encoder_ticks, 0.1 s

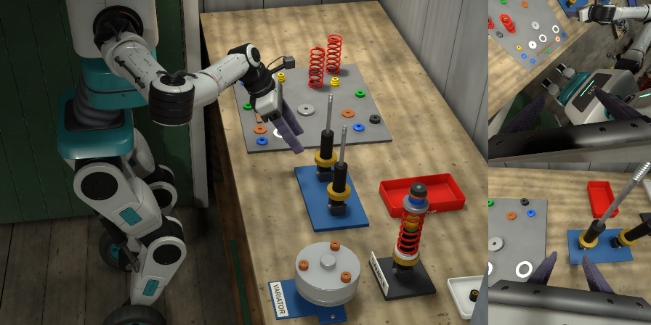R joints 113 76 -123 132 -123 70 -103, 451 -338 93, 49 -12 -86, -23 -97 0, 64. L joints 144 35 -96 88 -20 104 -145, 276 91 467, -28 -31 -91, -51 -76 41, 128. Torso joints 345. Base. Camera 76 -1685 1124, 14 77 -62, 98 -18 -1
3337,2910,651,3554,648,2840,878,64,3688,2441,954,3050,1819,3235,399,128,345,0,0,2048

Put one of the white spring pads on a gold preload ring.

3305,2830,668,3575,643,2820,899,64,3688,2441,953,3050,1819,3234,399,128,345,0,0,2048
